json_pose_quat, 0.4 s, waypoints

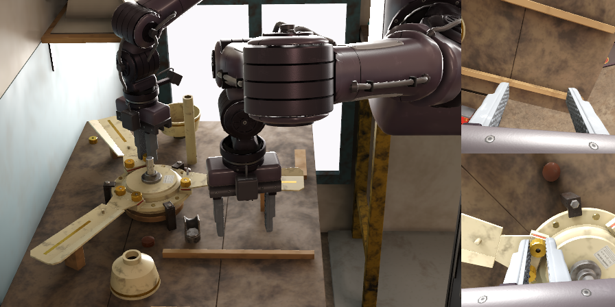R 561 -165 77, 0 0 -100, -80 60 0, 17. L 346 169 142, 0 -1 -100, -98 -18 0, 67. Base. Camera 290 1168 861, 6 -86 -50, -100 -6 -3
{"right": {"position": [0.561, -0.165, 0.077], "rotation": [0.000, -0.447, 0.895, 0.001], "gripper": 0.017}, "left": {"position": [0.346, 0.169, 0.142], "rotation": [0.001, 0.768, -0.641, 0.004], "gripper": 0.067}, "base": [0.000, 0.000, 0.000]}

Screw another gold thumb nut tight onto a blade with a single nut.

{"right": {"position": [0.561, -0.165, 0.079], "rotation": [0.000, -0.038, 0.999, 0.001], "gripper": 0.008}, "left": {"position": [0.346, 0.169, 0.143], "rotation": [0.001, 0.768, -0.641, 0.003]}}
